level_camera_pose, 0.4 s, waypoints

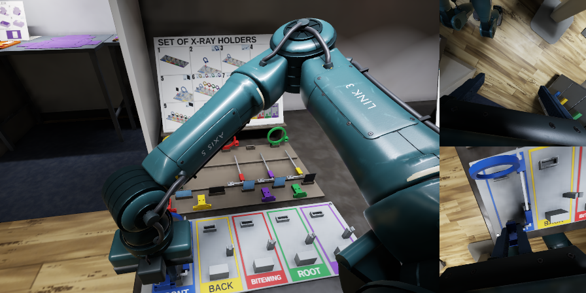R -97 408 164, 1 100 0, 99 -1 15, 17. L -455 220 -47, 0 100 0, -87 0 -49, 110. Base. Head -29 37. Camera 463, 0 60 80, 100 0 0
R476602291501600500599499515017 L386555238500600500413500451110 B500500500 E500500

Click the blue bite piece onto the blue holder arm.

R476604291501600500599499515000 E501500
